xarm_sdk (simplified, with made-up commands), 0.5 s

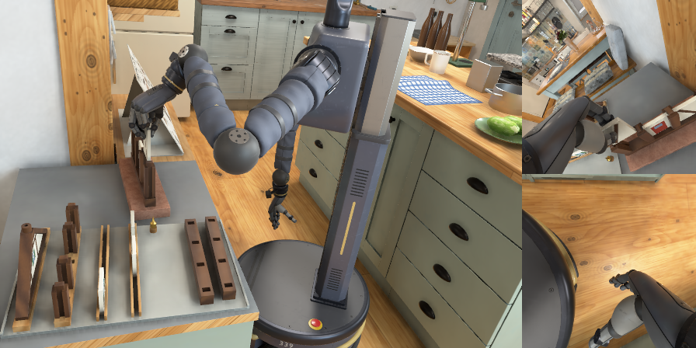R 121 -310 288, -65 17 -74, 69 -29 -67, 96, tips 15 -12 123, 21 106 124, 4 106 125, -13 107 122, -28 104 102. L 455 347 920, 2 1 -100, -81 -59 -2, 4, tips 15 -38 124, 24 -56 125, 6 -57 125, -10 -42 56, -22 -42 51. Base. Camera -10 1325 1413, 14 -87 -48, -97 -22 12
right.set_servo_cartesian([121.3, -309.6, 288.1, -138.1, 4.3, 70.9])
right.set_gripper_position(850)
right.move_thumb(14.9, -12.0, 123.1)
right.move_index(21.1, 105.7, 124.2)
right.move_middle(4.0, 106.3, 125.3)
right.move_ring(-12.5, 106.7, 121.6)
right.move_little(-28.2, 104.4, 102.2)
left.set_servo_cartesian([454.7, 346.7, 919.5, -178.9, -0.2, -53.9])
left.set_gripper_position(32)
left.move_thumb(14.8, -37.6, 124.1)
left.move_index(24.0, -55.9, 125.3)
left.move_middle(6.0, -56.6, 124.7)
left.move_ring(-10.4, -42.0, 56.1)
left.move_little(-21.9, -41.5, 51.4)
base.move(0.0, 0.0, 0.0)

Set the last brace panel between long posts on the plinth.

right.set_servo_cartesian([121.2, -309.4, 288.2, -138.1, 4.3, 70.9])
left.set_servo_cartesian([454.5, 346.4, 908.1, -178.9, -0.3, -53.9])
left.set_gripper_position(0)
left.move_thumb(15.9, -48.8, 120.5)
left.move_index(22.6, -50.8, 123.3)
left.move_middle(5.7, -51.6, 122.3)
left.move_ring(-10.1, -41.9, 56.1)
left.move_little(-21.3, -41.1, 51.8)
